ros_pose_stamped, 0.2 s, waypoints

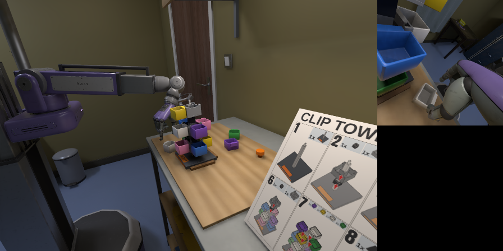R 515 -274 87, 0 -1 -100, -90 -44 0, 35, tips 15 10 122, 15 85 123, 6 36 86, -8 32 78, -18 32 70. Base. Camera 342 -1020 395, 33 88 -34, 92 -38 -10
pose: {position: {x: 0.5155, y: -0.2736, z: 0.0868}, orientation: {x: 0.849, y: -0.528, z: 0.003, w: 0.002}}
gripper: {position: 0.0351}
thumb: {thumb_x: 0.0149, thumb_y: 0.0104, thumb_z: 0.1222}
index: {index_x: 0.0151, index_y: 0.0848, index_z: 0.1227}
middle: {middle_x: 0.0063, middle_y: 0.0361, middle_z: 0.0865}
ring: {ring_x: -0.0083, ring_y: 0.0318, ring_z: 0.0778}
little: {little_x: -0.0179, little_y: 0.0321, little_z: 0.0700}
base: {forward: 0.0000, left: 0.0000, turn_left: 0.000}

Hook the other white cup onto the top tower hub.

pose: {position: {x: 0.5167, y: -0.2762, z: 0.0753}, orientation: {x: 0.851, y: -0.525, z: 0.003, w: 0.002}}
gripper: {position: 0.0353}
thumb: {thumb_x: 0.0149, thumb_y: 0.0094, thumb_z: 0.1222}
index: {index_x: 0.0150, index_y: 0.0848, index_z: 0.1227}
middle: {middle_x: 0.0067, middle_y: 0.0356, middle_z: 0.0858}
ring: {ring_x: -0.0083, ring_y: 0.0317, ring_z: 0.0775}
little: {little_x: -0.0174, little_y: 0.0324, little_z: 0.0705}
